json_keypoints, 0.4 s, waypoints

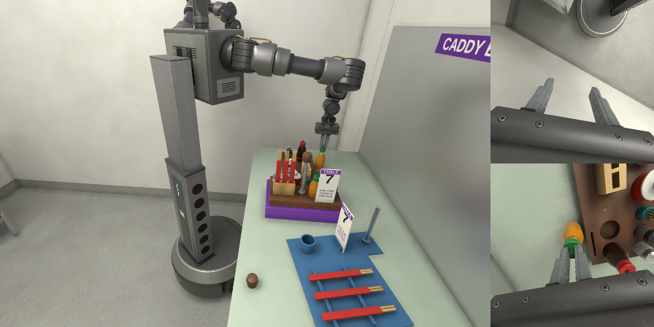R 482 -408 957, -1 0 -100, -68 74 0, 10. L 409 239 1284, 0 0 -100, -86 51 0, 60. Base. Camera -558 -967 1507, 57 64 -51, 75 -66 0
{"right": {"points": [482.3, -408.3, 1077.1, 491.9, -419.5, 957.0, 471.5, -397.3, 957.1]}, "left": {"points": [408.6, 239.2, 1403.9, 374.3, 259.1, 1283.8, 443.1, 218.6, 1284.0]}, "base": [0.0, 0.0, 0.000]}

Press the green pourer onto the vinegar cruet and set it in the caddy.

{"right": {"points": [483.4, -406.6, 1066.5, 489.6, -414.1, 946.5, 476.1, -399.4, 946.5]}, "left": {"points": [408.7, 239.3, 1403.8, 374.3, 259.2, 1283.7, 443.2, 218.7, 1283.8]}}
